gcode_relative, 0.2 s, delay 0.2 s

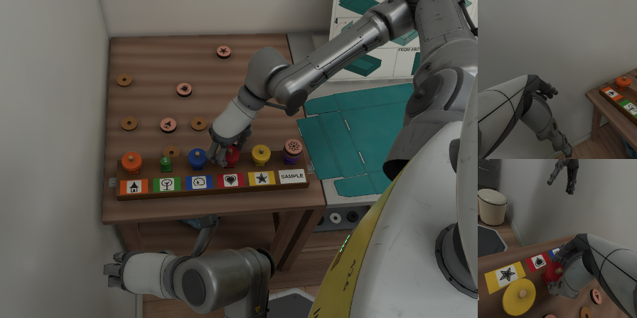R 416 -281 847, -2 0 -100, 38 93 -1, 37, tips 14 24 134, 26 76 135, 6 78 135, -11 45 62. L 410 46 926, 19 -29 -94, -86 -51 -2, 104, tips 9 10 133, 25 -112 135, 6 -113 135, -11 -113 131. Base. Camera 202 209 1718, 19 -48 -86, -88 -47 7

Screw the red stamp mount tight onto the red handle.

T1 G91 G1 X-0.1 Y0.4 Z0.1 A0.2 B-0.2 C-22.3 S22.6
